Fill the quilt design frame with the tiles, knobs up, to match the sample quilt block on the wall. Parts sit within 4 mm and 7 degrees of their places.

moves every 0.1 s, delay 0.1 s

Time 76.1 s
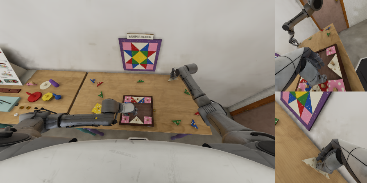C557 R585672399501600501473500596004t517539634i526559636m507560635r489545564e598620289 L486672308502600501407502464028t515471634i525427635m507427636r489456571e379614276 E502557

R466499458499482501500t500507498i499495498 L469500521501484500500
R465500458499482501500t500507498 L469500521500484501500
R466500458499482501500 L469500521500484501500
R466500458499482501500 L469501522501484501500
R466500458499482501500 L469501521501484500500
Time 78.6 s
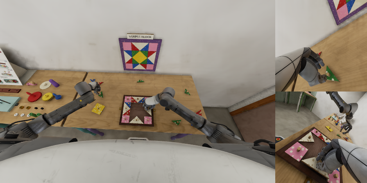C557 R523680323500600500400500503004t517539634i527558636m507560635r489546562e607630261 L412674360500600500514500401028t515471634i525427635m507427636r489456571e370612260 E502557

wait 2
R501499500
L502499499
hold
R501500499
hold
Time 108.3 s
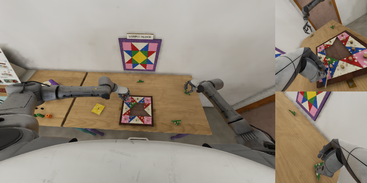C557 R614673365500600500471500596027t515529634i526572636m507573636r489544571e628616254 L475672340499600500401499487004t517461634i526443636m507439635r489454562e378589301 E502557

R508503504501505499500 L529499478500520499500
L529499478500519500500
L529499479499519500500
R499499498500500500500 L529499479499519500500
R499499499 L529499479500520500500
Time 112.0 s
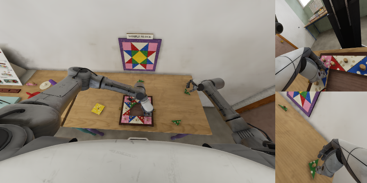C557 R618674367500600500478500598027t515529634i526572636m507573636r489544571e625617255 L516680312499600500438500578004t517461634i526443636m507439635r489454562e425592326 E502557

R498517500t501506500i500494500m500494500 L499504499
R499516500i500494500m500494500 L499505499
R499513499t501505500i500493500m500494500 L501505498
R499509499t501505500i500493500m500494500 L504503497t500495499i499503499m500503500
R499506499t501505500i500493500m500494500 L503501497t500498500i500501500m500501500
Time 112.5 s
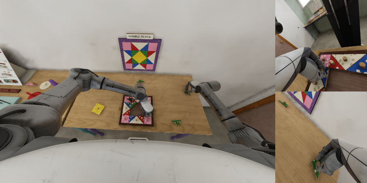C557 R618682367500600500478500598014t516535634i526565636m507566636r489544571e623619256 L517682312499600500439500579004t517461634i526443636m507439635r489454562e426593325 E502557

R499503499t501505500i500493499m500494499 L501501498t500501500i500499500m500500499
Rt500500499i500497499m500494499 Lm500499499
Rt500504499i499497499m499498499 Li500499500
Rt501509497i498497499m499498498r500500497 Lt500501500i500499500m500498500
Rt501509498 Lt500503500i500497500m500496500
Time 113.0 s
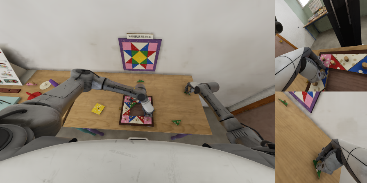C557 R618684368500600500478500598005t516537635i526558636m507559636r489544571e622620257 L518683311499600500439500579007t516463634i526441636m507438635r489454562e427594325 E502557

Rt501508498r500500497 Lt499507499i500491499m500493500r500501503
R499498499t500505499i500496499r500500497 L499498499t499509499i499488499m500491500r500501505
R499495499t500505499r500500497 L499492499t499506500i500489500r500501506
R499490499500499500500t500505498r500501497 L499485500500499500500t500502500i500494500r500501505
R496481498500498500500t500506498 L498479506500494500500r500501504
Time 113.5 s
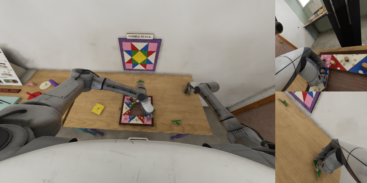C557 R617684367500600500478500598004t517539635i526558636m506560635r489544566e622620256 L518682311499600500439500579026t515471634i525430635m507429635r489455567e427593325 E502557

R492473496500497500500 L497476513500489500500t500499500
R482473492500496500500 L496479520500486500500
R472478488500496500500t500506498 L496486525500485500500e488490502
R460486483500496500500t500507498r500501499 L496493528500485499500e490494500
R452493480500496500500t500507498i498496498m500497499 L495498528500485499500e491497499
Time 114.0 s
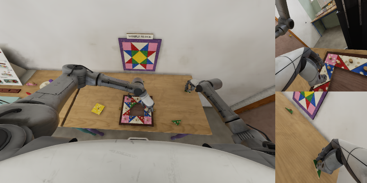C557 R611673365500600500473500596004t517539634i526558636m506560635r489545564e625618253 L517672320499600500425500566027t515471634i526428635m507428635r489456571e420588327 E502557

R447498478500496500500t500507498r500501498 L495500527500485500500
R446500478499496501500t500507498 L496500527500485500500
R447499478499496501500t500507498 L496500527500485500500
R447500477500496500500t500507498 L496500527501485499500
R447499478500496500500t499507498 L496499527501485499500
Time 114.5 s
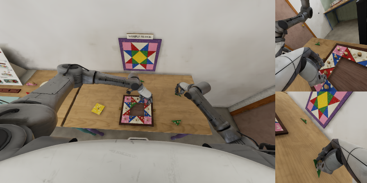C557 R585671354500600500466500594003t517539634i526558636m506560635r489546562e619625246 L515672335499600498410500543027t515471634i526428635m507428635r489456571e417587326 E502557

R447499478500496500500t499507498 L496499527501485500500
R447500478499496500500t499507498 L496500527501485500500
R447500478499496500500t499507498 L496500528501485500500
R447499478500496501500t499507498 L496500528500485500500
R447499478500496501500t499507498 L496500527500485500500
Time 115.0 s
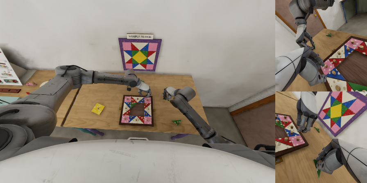C557 R557672342501600500460500592003t517539634i526558636m506560635r489546562e607634243 L514672350500600499401500516027t515471634i526428635m507428635r489456571e415588325 E502557

R447500477500496500500t499507498 L496500527501485499500e501501499
R447499478500496500500t499507498 L496499527501485499500
R448500478500496500500t499507498 L496499527501485500500
R448500478499496500500t498507498 L496500527501485500500
R447499478499496501500t498507498 L497499527501485500500
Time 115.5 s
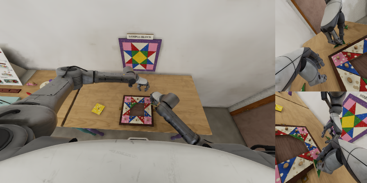C557 R530672331501600500454500589003t517539634i526558636m506560635r489546562e591641240 L512673365501600498401500489027t515471634i526428635m507428635r489456571e416590325 E502557

R447499478500496501500t498507498 L497499527501485500500
R448500477500496500500t498507498 L497499527501485500500
R449500477500496500500t498507498e476505508 L497500527501485500500
R454501480500496501500t498507498e487502515 L497500526501485500500
R462503484500496501500t498507498e495499520 L498500527501485500500
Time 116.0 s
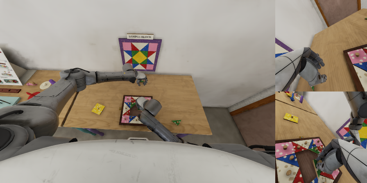C557 R502672320501600500448500585003t517539634i526558636m506560635r489546562e575645239 L510673380501600498408500462027t515471634i526428635m507428635r489456571e419593324 E502557

R473506488500496501500t498507498e498498517 L498499528501485501500
R483509492500497500500t498507498e503498515 L498499527501485501500
R491512495500497501500t498507498e505498510 L497499527501485500500
R497514498499497501500t497507498 L498500526501485500500
R500512499t497507498 L498502522502486501500
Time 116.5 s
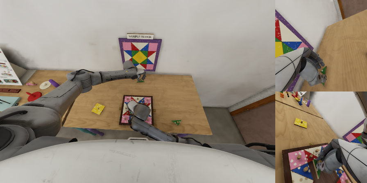C557 R489676314501600500442500582003t517539634i526558636m506560635r489546562e574645246 L508673395501600498421500438027t515471634i526428635m507428635r489456571e426596324 E502557

R501508499t497507498 L499504516502488501500
Rt497507498 L500503508501493500500
R500501499501500500500t497507498
Rt497507498
R500499499t497507498
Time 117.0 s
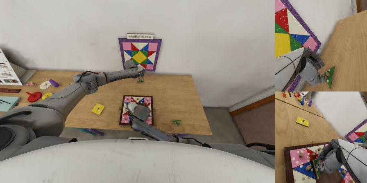C557 R488680314500600500441500581003t517539634i526558636m506560635r489546562e575645246 L507674403501600499433500426027t515471634i526428635m507428635r489456571e432598323 E502557

Rt497507498
Rt497507498
Rt497507498 L501498499
Rt497507498
Rt497507498 L501498498
Rt497507498
